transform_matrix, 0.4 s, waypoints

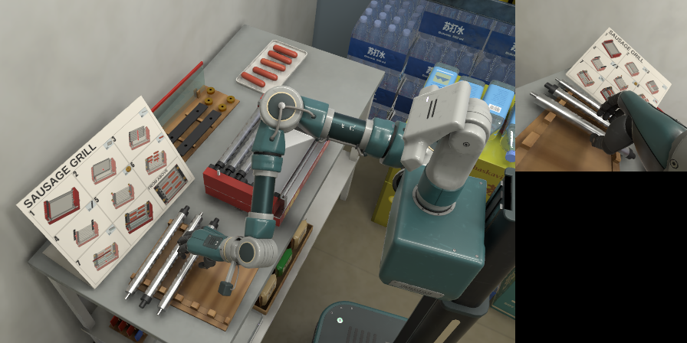R 539 104 70, 36 -4 -93, 92 -13 36, 34, tips 15 22 124, 21 71 125, 4 72 125, -12 71 121, -28 73 110. Base. Camera 214 621 1196, 18 -58 -79, -95 -30 1
matrix: 0.134 0.923 0.362 0.539 0.991 -0.127 -0.043 0.104 0.006 0.364 -0.931 0.070; gripper: 0.034; thumb: 0.015 0.022 0.124; index: 0.021 0.071 0.125; middle: 0.004 0.072 0.125; ring: -0.012 0.071 0.121; little: -0.028 0.073 0.110
base: 0.000 0.000 0.000

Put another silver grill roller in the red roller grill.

matrix: 0.135 0.922 0.362 0.555 0.991 -0.125 -0.050 0.098 0.000 0.365 -0.931 0.029; little: -0.027 0.073 0.110
